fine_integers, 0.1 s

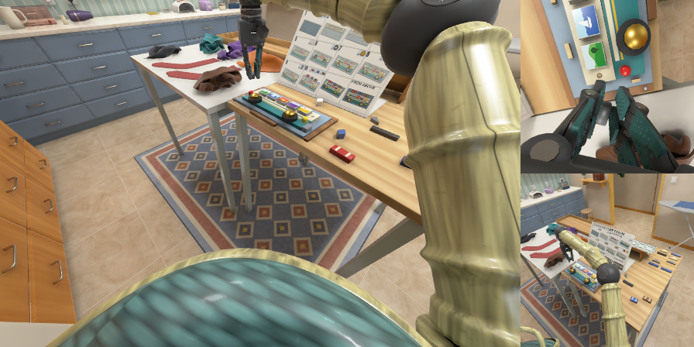R 755 327 910, 0 -1 -100, -59 80 0, 17. Base. Camera 111 30 1136, 62 25 -74, 38 -92 0
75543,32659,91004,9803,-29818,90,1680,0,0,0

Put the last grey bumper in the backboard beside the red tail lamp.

73628,33526,91003,4277,-31104,70,0,5,3,0
